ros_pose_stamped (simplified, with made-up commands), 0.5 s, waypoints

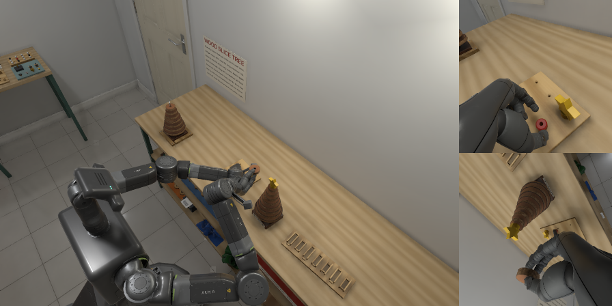R 554 -136 384, 97 26 0, 0 0 -100, 8, tips 15 34 124, 24 56 125, 6 58 125, -11 43 56, -22 41 51. L 692 51 50, 38 -14 -92, -34 -94 0, 19, tips 15 -23 124, 15 -71 125, 6 -43 74, -10 -40 66, -22 -39 59. Base. Camera 72 -585 1253, 42 51 -75, 77 -64 0
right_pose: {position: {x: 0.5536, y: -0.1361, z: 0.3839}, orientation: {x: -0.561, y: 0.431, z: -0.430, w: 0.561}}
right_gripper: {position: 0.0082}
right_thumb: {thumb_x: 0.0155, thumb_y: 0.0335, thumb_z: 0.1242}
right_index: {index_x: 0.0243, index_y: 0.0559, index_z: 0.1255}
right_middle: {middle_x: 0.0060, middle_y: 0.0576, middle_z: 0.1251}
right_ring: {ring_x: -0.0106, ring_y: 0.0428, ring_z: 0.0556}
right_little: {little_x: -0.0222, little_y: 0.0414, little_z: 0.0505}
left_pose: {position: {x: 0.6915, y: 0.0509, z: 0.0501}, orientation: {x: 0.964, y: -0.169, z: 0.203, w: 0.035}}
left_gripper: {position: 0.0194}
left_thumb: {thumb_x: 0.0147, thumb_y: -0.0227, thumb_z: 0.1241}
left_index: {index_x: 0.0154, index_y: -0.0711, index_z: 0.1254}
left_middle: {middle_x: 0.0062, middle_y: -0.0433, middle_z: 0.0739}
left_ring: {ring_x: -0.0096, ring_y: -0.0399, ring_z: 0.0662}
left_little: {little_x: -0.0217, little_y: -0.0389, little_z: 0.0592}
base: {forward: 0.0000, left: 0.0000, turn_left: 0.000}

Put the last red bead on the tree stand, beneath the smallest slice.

right_pose: {position: {x: 0.5539, y: -0.1362, z: 0.3842}, orientation: {x: -0.560, y: 0.431, z: -0.430, w: 0.562}}
right_gripper: {position: 0.0000}
right_thumb: {thumb_x: 0.0181, thumb_y: 0.0480, thumb_z: 0.1199}
right_index: {index_x: 0.0218, index_y: 0.0454, index_z: 0.1215}
right_middle: {middle_x: 0.0062, middle_y: 0.0527, middle_z: 0.1230}
right_ring: {ring_x: -0.0099, ring_y: 0.0422, ring_z: 0.0560}
right_little: {little_x: -0.0218, little_y: 0.0414, little_z: 0.0505}
left_pose: {position: {x: 0.6919, y: 0.0528, z: 0.0258}, orientation: {x: 0.963, y: -0.174, z: 0.203, w: 0.034}}
left_gripper: {position: 0.0149}
left_thumb: {thumb_x: 0.0147, thumb_y: -0.0277, thumb_z: 0.1241}
left_index: {index_x: 0.0144, index_y: -0.0661, index_z: 0.1254}
left_middle: {middle_x: 0.0061, middle_y: -0.0433, middle_z: 0.0737}
left_ring: {ring_x: -0.0097, ring_y: -0.0399, ring_z: 0.0663}
left_little: {little_x: -0.0212, little_y: -0.0383, little_z: 0.0577}
base: {forward: -0.0003, left: 0.0001, turn_left: 0.000}
